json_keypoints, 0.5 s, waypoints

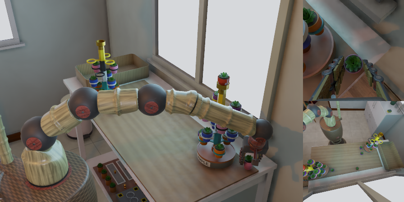R 641 -586 66, 42 21 -88, 45 -89 0, 47. Base. Camera -463 -925 992, 68 54 -50, 61 -79 -2
{"arm": {"points": [590.9, -611.2, 171.7, 626.1, -555.9, 65.8, 656.3, -615.3, 65.7]}, "base": [0.0, 0.0, 0.000]}

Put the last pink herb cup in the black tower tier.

{"arm": {"points": [512.6, -608.3, 241.6, 548.5, -554.1, 135.7, 577.7, -611.5, 135.8]}, "base": [-0.3, 0.4, 0.000]}
